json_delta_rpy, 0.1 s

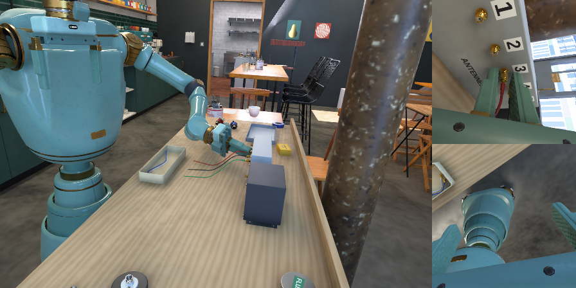R 385 -224 1161, 0 0 -100, 0 -100 0, 110. L 635 194 921, 98 -2 -18, 15 -44 88, 16. Base. Camera 947 -590 1255, -45 82 -35, 87 50 5

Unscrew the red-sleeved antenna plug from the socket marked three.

{"left": {"position": {"x": 0.1, "y": -0.1, "z": 0.3}, "rotation": {"roll": 4.5, "pitch": 1.7, "yaw": -0.3}, "grip": 0.20}}
